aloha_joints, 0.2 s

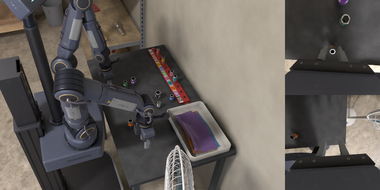R joints -20 -1 -35 124 -25 55 0, 308 -323 169, 0 0 -100, -1 -100 0, 40. L joints -22 26 -31 144 -47 9 40, 286 223 35, 10 0 -99, 0 -100 0, 33. Torso joints 504. Base. Camera 44 -1061 1225, 23 67 -70, 94 -33 0
[-0.390, 0.449, -0.543, 2.509, -0.827, 0.149, 0.704, 0.30, -0.356, -0.023, -0.610, 2.157, -0.438, 0.960, 0.003, 0.37, 0.504, 0.000, 0.000, 0.000]

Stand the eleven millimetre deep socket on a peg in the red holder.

[-0.390, 0.449, -0.543, 2.509, -0.827, 0.149, 0.704, 0.22, -0.356, -0.023, -0.610, 2.157, -0.438, 0.960, 0.003, 0.37, 0.504, 0.000, 0.000, 0.000]
